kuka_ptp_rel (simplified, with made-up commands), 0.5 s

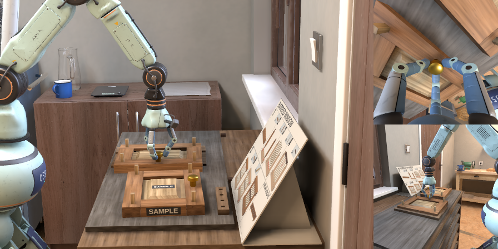R joints 2 27 112 1 33 168, 437 -12 74, 0 0 -100, -98 -18 0, 27, tips 0 -22 146, 19 11 146, -17 10 146. Torso joints 265. Base. Camera 540 -1889 672, 0 97 -26, 100 0 -2

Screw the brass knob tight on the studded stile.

PTP_REL {A1 0.00, A2 -0.01, A3 -0.09, A4 0.00, A5 0.11, A6 0.00}
GRIP(38.8)
SET_thumb({thumb_x 0.0, thumb_y -7.2, thumb_z 0.4})
SET_index({index_x 7.1, index_y 3.1, index_z 0.2})
SET_middle({middle_x -8.2, middle_y 3.9, middle_z 0.3})
